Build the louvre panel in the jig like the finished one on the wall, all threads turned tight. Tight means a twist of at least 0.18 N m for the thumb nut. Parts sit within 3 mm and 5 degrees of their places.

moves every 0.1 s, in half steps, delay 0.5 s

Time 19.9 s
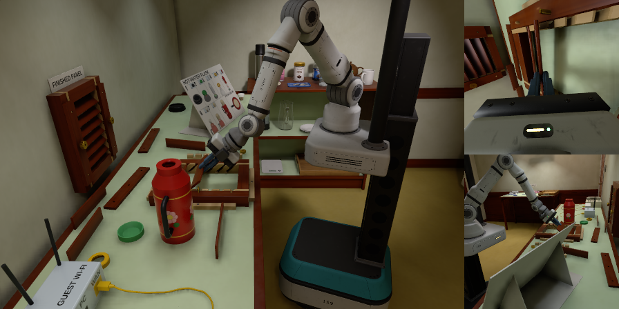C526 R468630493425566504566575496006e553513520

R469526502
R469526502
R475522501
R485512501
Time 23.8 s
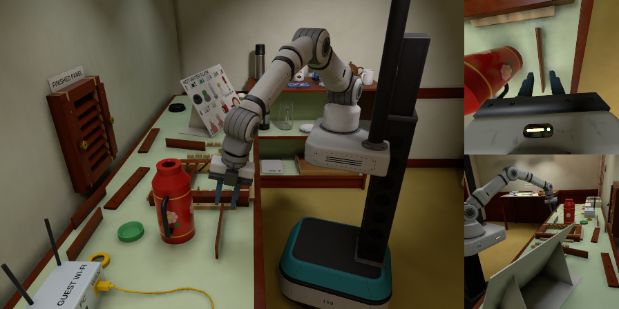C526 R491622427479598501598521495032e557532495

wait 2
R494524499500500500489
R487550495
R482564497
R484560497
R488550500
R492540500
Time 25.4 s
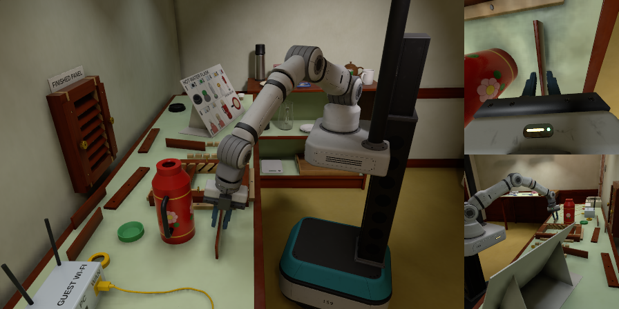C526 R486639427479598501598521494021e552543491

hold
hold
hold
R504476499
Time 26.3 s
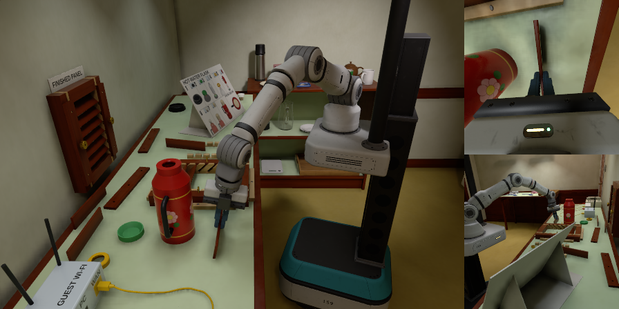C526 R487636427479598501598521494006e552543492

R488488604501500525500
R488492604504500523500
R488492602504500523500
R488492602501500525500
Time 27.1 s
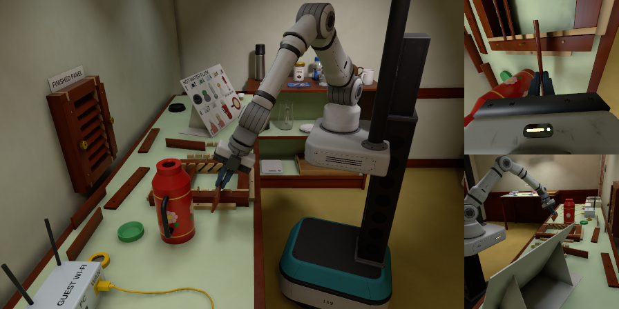C526 R486621456452588503587548495006e562513509

R480522584502500523500
R474544562502500523500
R476550530501500515500
R484538511501500506500
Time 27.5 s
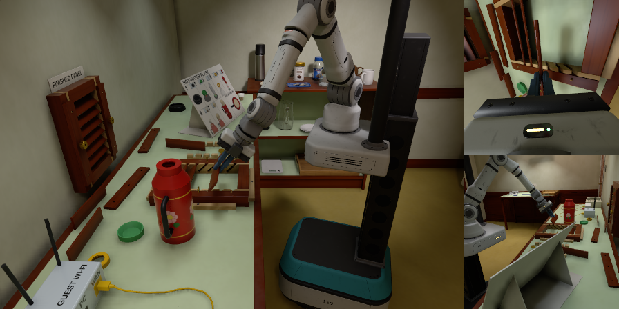C526 R483620478436577504577564495006e565506519

R493518503
R498506500500500502500
hold
hold
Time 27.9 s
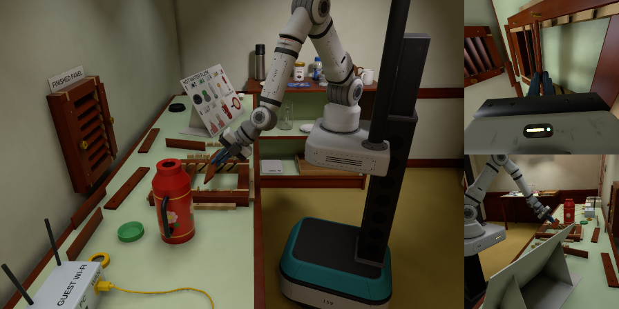C526 R478627492426567504567574496006e559509520

hold
hold
hold
hold
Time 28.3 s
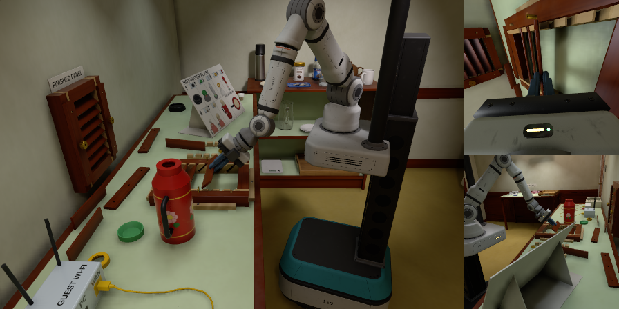C526 R477630492425566504566575496006e557511519

hold
R492508500
R482516500
R477520502
R477520502
R475522501
R469526500
R469526502
R475522503
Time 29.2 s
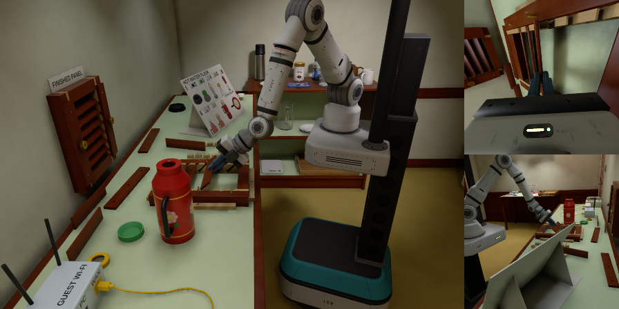C526 R475632492425566504566575496006e554513518

R485512501
hold
hold
hold
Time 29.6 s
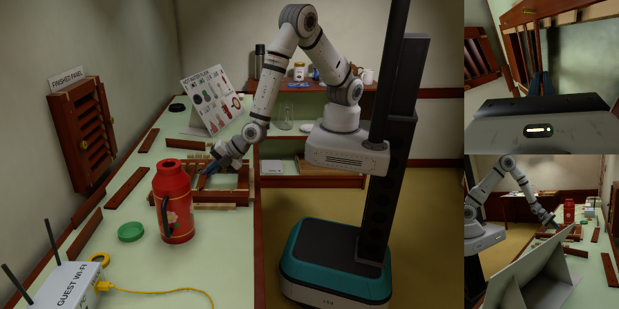C526 R469637493425566504566575496006e549519517

hold
R500498500500500500510
R500498500500500500508
hold
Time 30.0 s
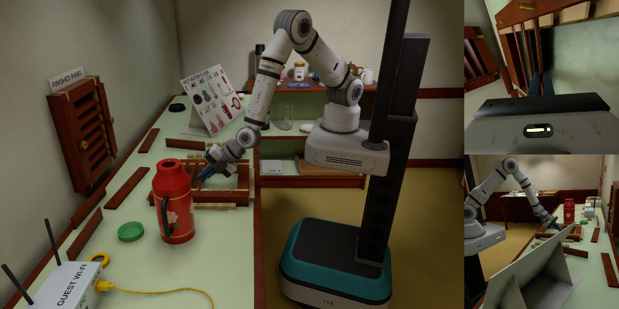C526 R466640493425566504566575496006e547520517

hold
hold
hold
hold
hold
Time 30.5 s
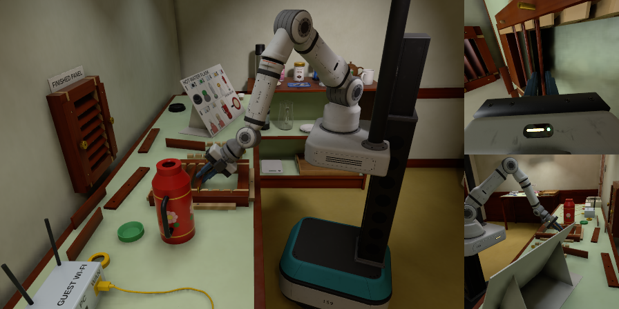C526 R466639493425566504566575496014e547520517

R518478500500500498500
R533452498501500496518
R526426505502498488500
R507418518504496478500
R485430536509486477500
R472454550516478479500
R469476563520474480500
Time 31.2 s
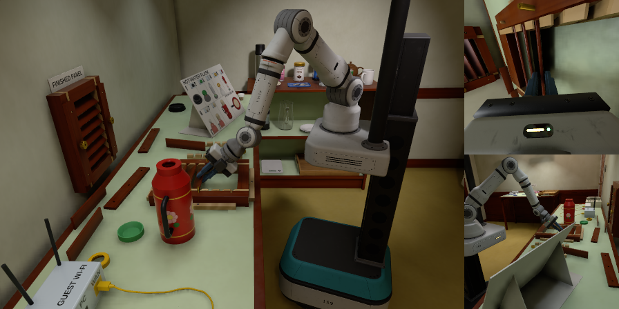C526 R470635493426567504567574496014e551516518

R476490571518472481500
R489500579518470481500
R496510581518470481500
R501516580516470481500
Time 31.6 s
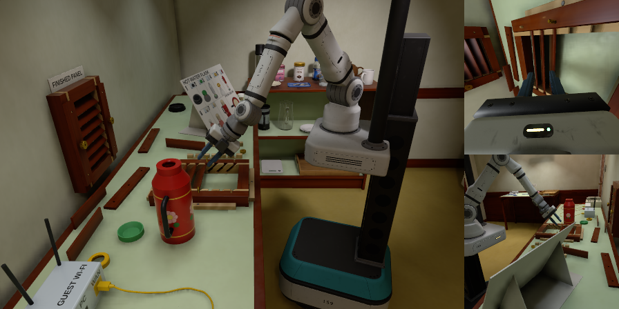C526 R469621498435576504576564505032e557506530

R503518580516470481500
R501516580516470481500
R497514579514468480500
R487508579512468480500
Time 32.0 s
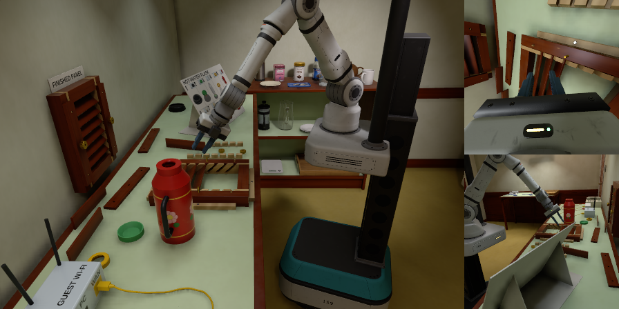C526 R465620514447585503581550529032e554504539

R479502577512468480500
R472496572512468480500
R466492569510466480500
R459488565508466481500
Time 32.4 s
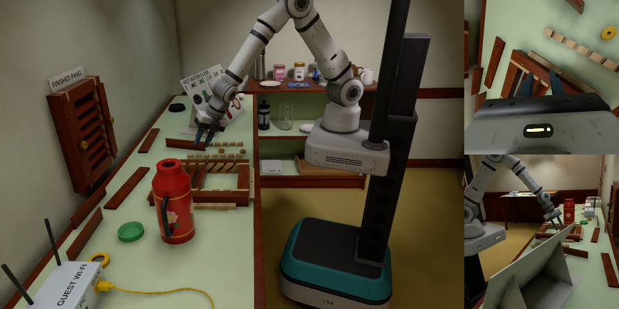C526 R466624531459591502579534551032e551504548

R455484563506466481500
R454482560506466481500
R452482558504466480500
R452488556503468482500
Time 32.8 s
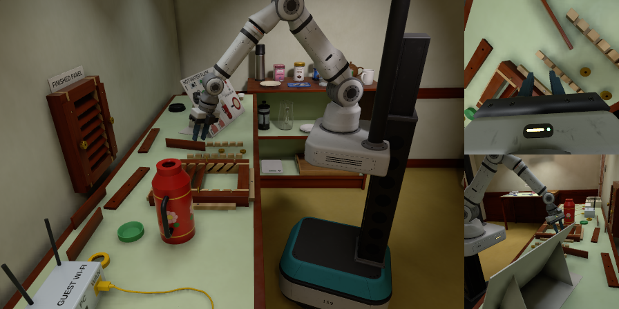C526 R461624547473596502568518571032e545508556

R455496552501470484500
R468506539500476488500
R482514521502484492500
R495512507501492496500
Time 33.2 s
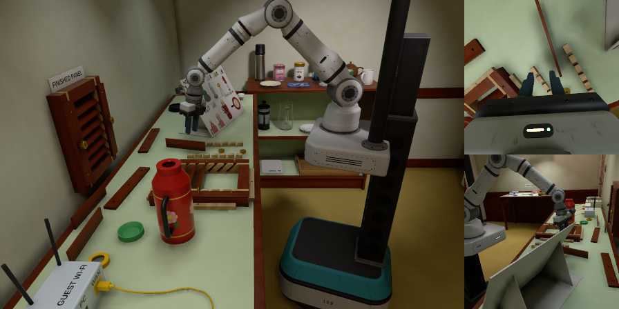C526 R451620560487599501550506586032e536515562

R500504502
hold
hold
hold
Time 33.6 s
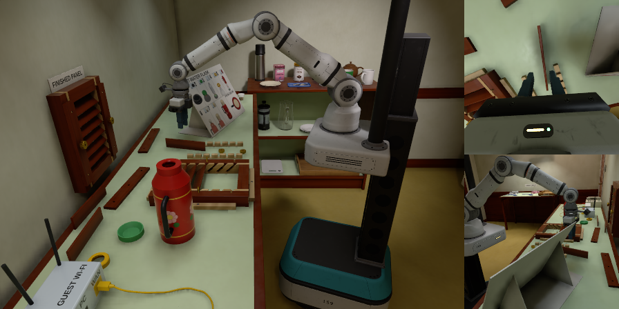C526 R443620570498600500532501595032e528525566

hold
hold
hold
hold
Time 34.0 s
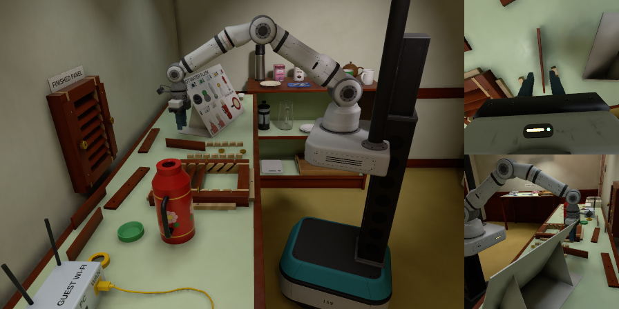C526 R443621571500600500530500595032e528526567

R504526499500500500486
R506552499
R506564499
R506560499
R504552499
R500540498
R500522500
hold
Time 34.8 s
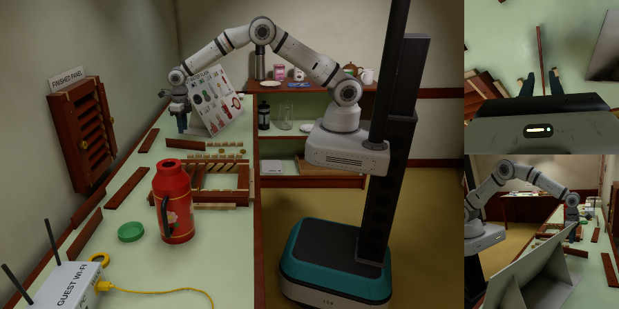C526 R443628571500600500530500595020e526529567

hold
R500498500500498498482
hold
R500500500500500500500
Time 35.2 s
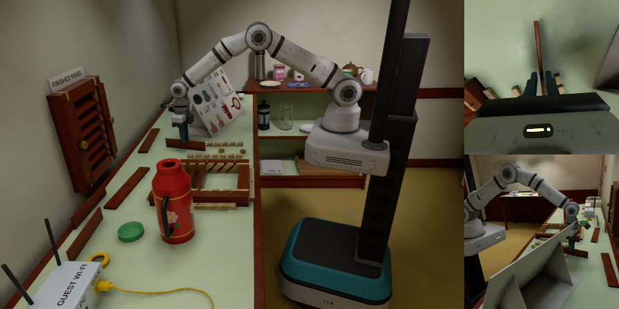C526 R444639570500600500530500595018e523533567

hold
hold
hold
hold
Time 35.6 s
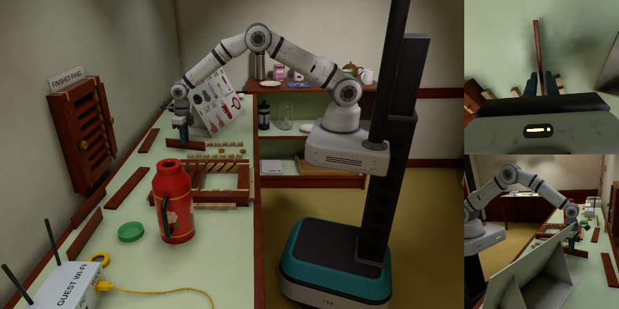C526 R444639570501600500529500596018e523533567

hold
R500470500
R501440496502502502500
R507420483500508510500
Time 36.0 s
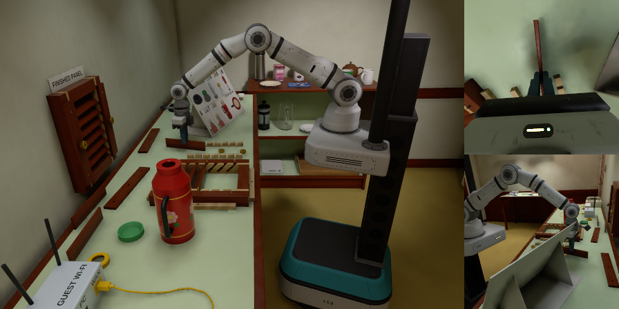C526 R444639571500600500530500596006e523533567

R516420469501514516500
R528436452499522518500
R534458439497530518500
R535472434497534518500
R538476432495534517500
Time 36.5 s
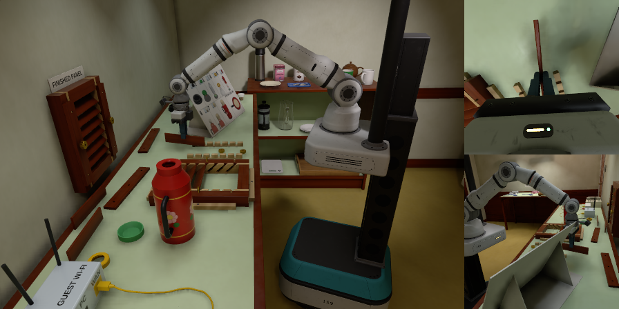C526 R444629569497600500532501595006e527526566

R538478430493534517500
R536480430493534517500
R533482427493534517500
R531484425490534518500
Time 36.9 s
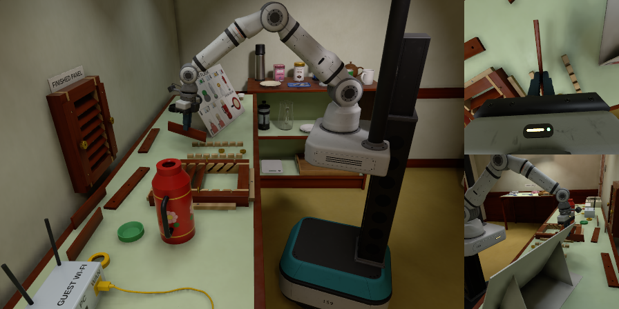C526 R451619557483599501550507586006e539512560

R527488424488534518500
R523492423486532518500
R522494421486532518500
R520496418484532517500
